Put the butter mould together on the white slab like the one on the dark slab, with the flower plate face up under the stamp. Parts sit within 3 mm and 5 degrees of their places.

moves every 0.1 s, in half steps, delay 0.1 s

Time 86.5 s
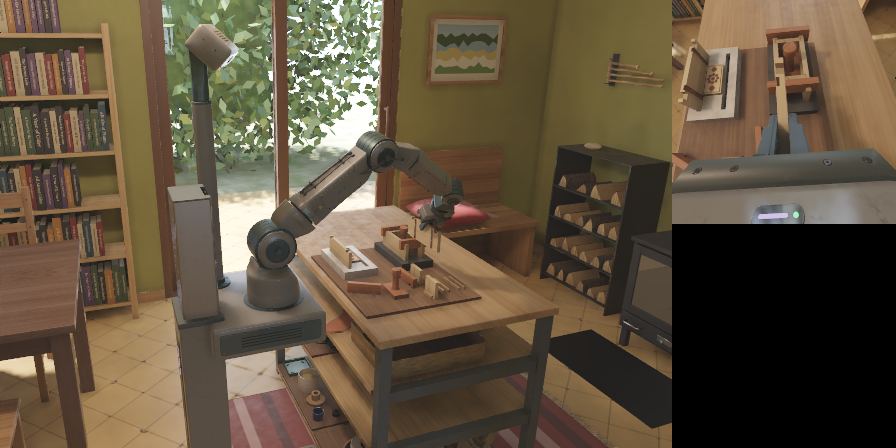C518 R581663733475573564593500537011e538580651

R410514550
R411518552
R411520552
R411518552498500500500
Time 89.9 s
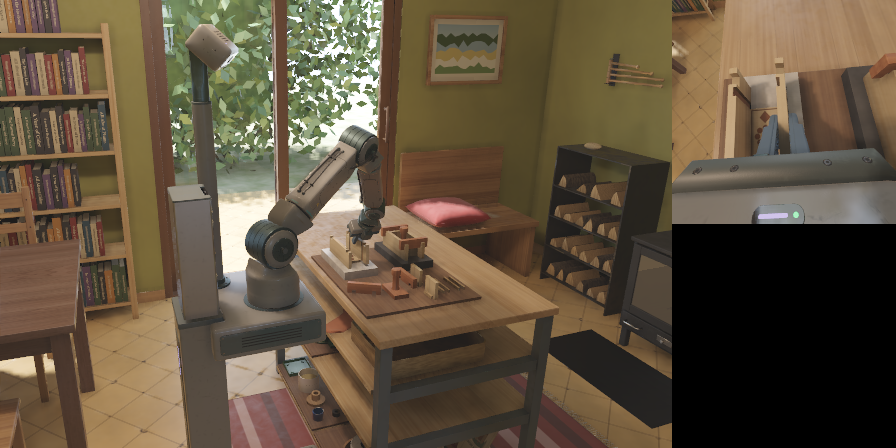C518 R526687762476575562593500536011e527581669

R504510501505500503500
R502512500504500501500
R504512501504500501500
R504512499
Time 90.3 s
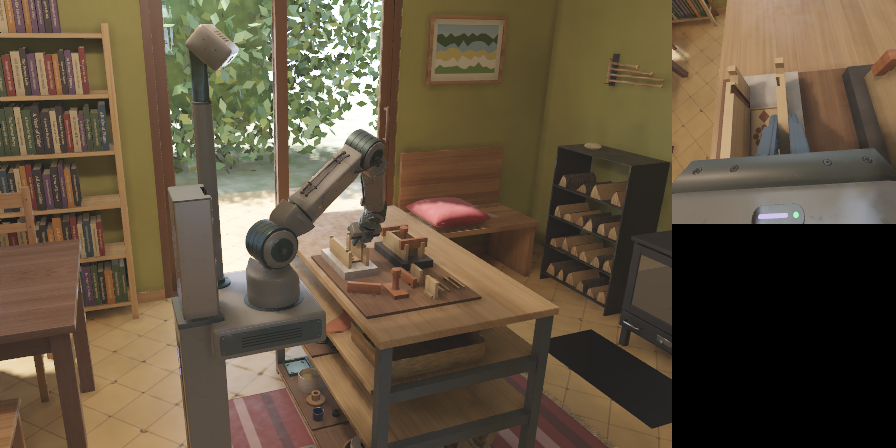C518 R527689762475573564593500536011e531584668

R504510501
hold
R503504504500500500500
hold
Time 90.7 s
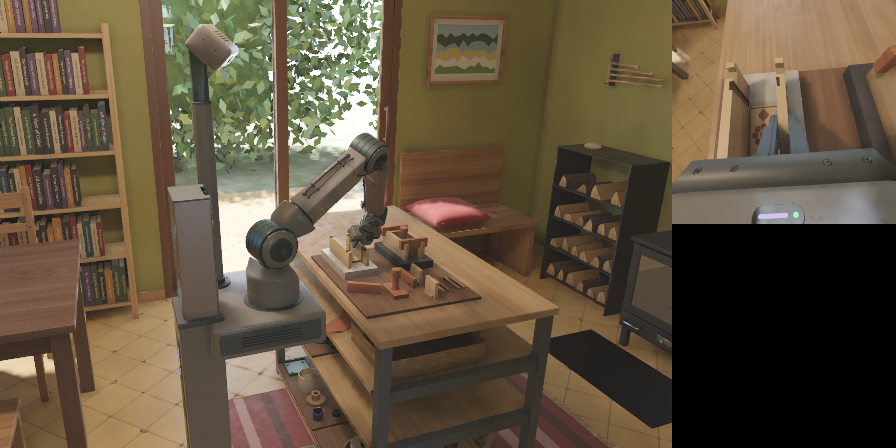C518 R527690761475571565593500536011e534586666

hold
R504506501500500500510
hold
hold
hold
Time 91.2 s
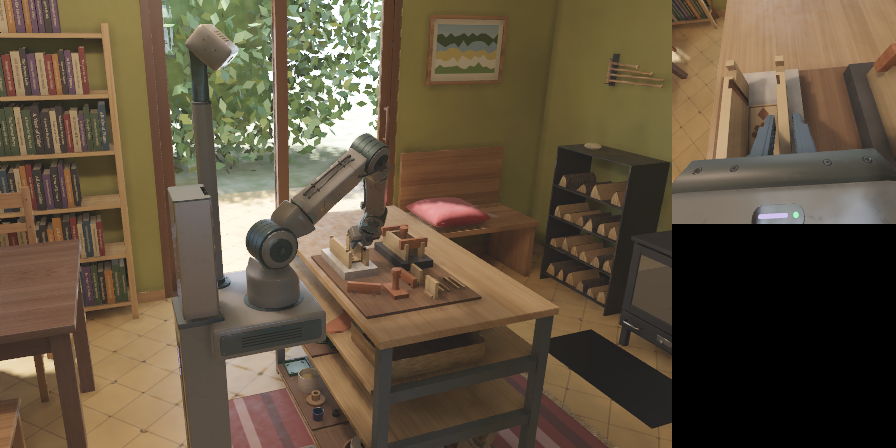C518 R527691761475571565593499536021e534586666

R503492504
R505468503
R508450501498500500507e465442479
R523452489e466440473
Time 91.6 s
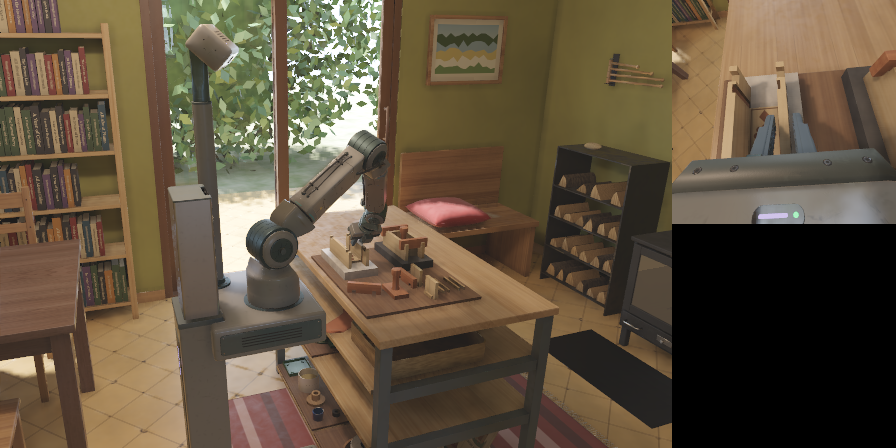C518 R527686761475572565593499536021e532584666

R544468471496500501516e473448470
R564486454494500499500
R576496442493500497500
R580502438492500497500
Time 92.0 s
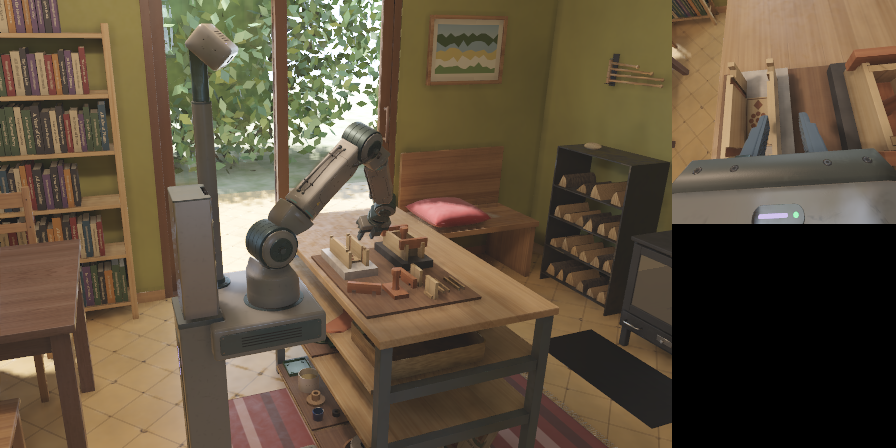C518 R536680753476574562593500537037e529577662

R582504437492500497500
R582504439492500497500
R582504437492500497500
R580502438490500498500
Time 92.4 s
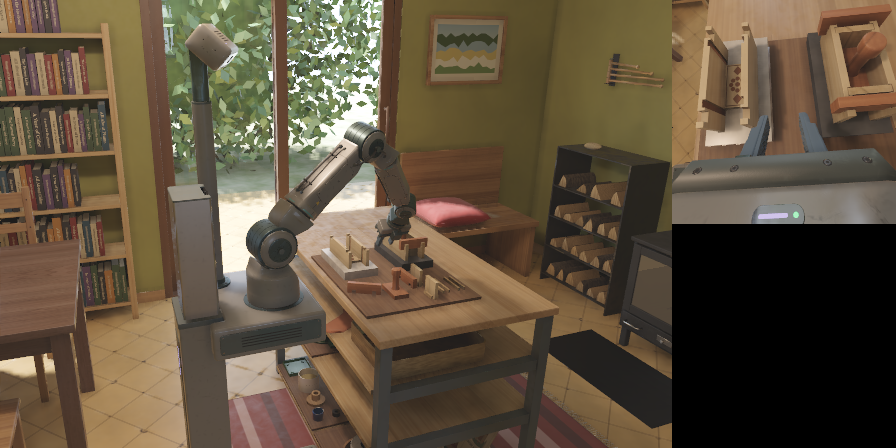C518 R552681740477578558593500537037e531576658

R580504438490500498500
R580508440492500497500
R576514442492500497500
R565524450493500497500
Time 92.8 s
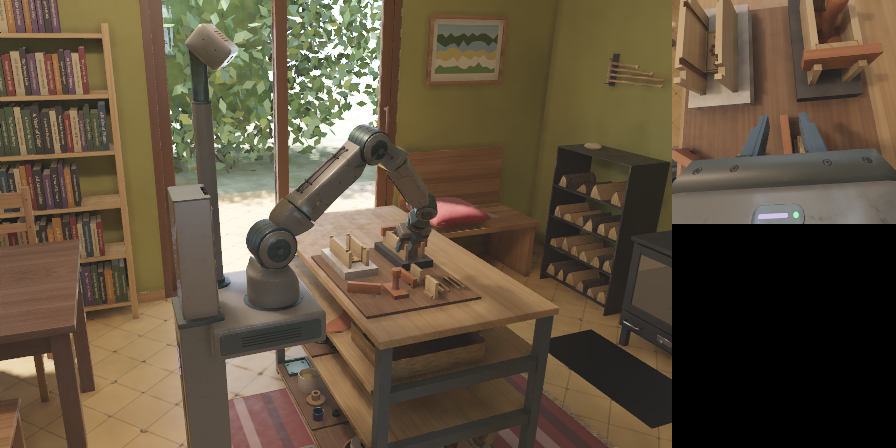C518 R568682726479582553593500537037e534577655

R547530465496500499500
R530532481496500499500
R515528492
R508518499
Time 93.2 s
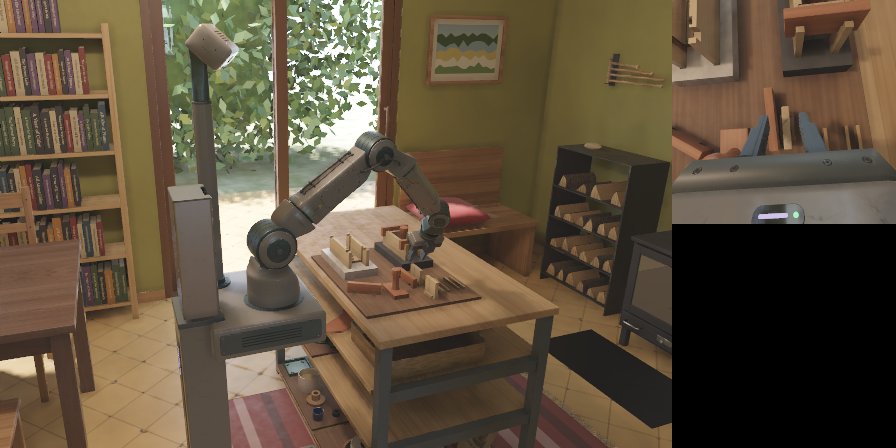C518 R577687719480585549593500537037e538581653

hold
hold
R503502504
R503504504
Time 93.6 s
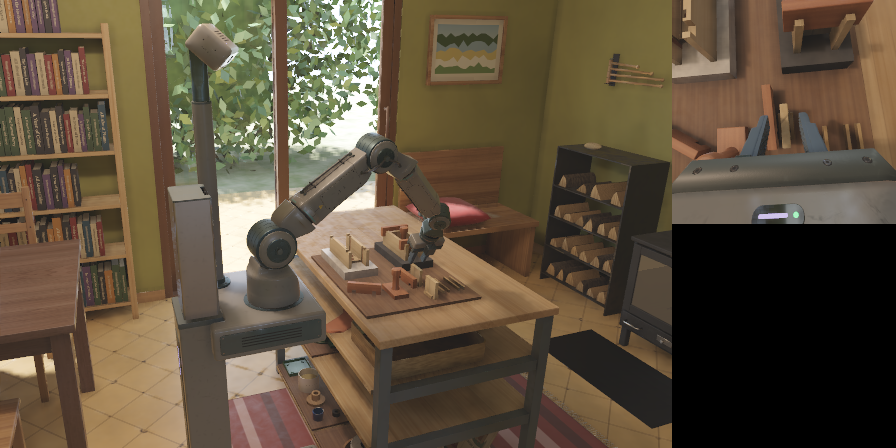C518 R577688719480585549593500537037e539582654

R505514503
R505526503
R505534503502500500500
R504536501
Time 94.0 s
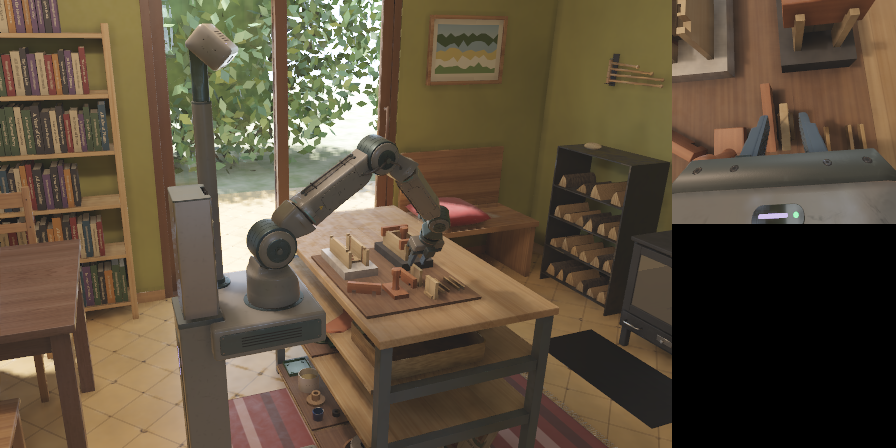C518 R577691719480585549593500537037e539584654

R502532500
R504524501
R505518503
R505512503
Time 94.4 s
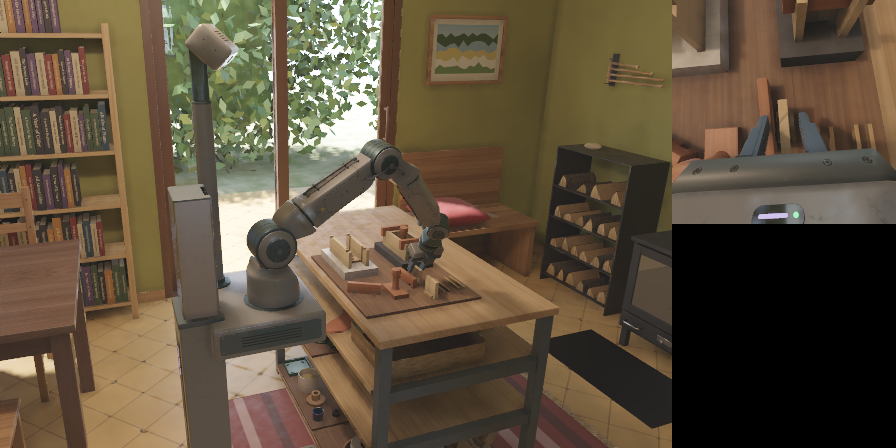C518 R577697719481584550593500537037e542588654

hold
R502502502500500500462
hold
hold
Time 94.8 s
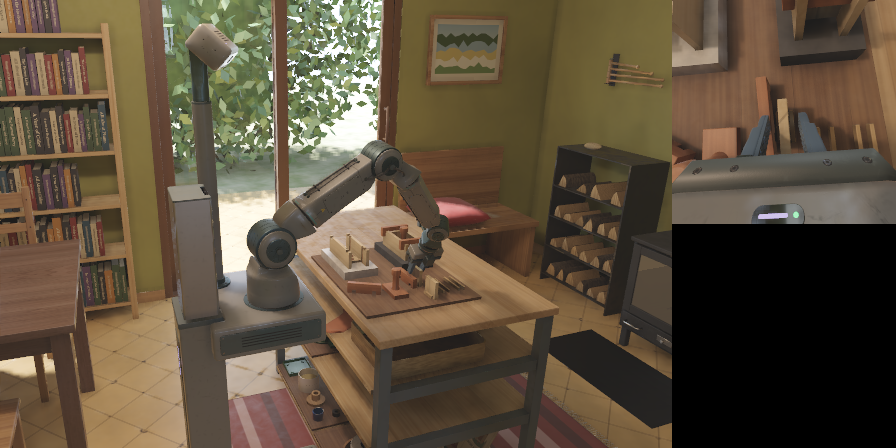C518 R577698719481584550593500537020e542588655

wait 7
R504504501
hold
hold
R504488501
R504470501
R505450503
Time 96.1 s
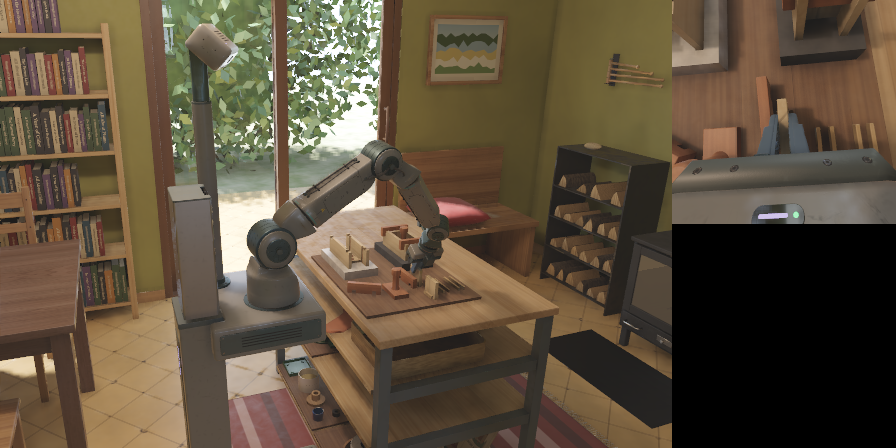C518 R577697719481584550593500537011e542587654

R503436504
R497418508
R492404513
R483400521500508500500e426414477
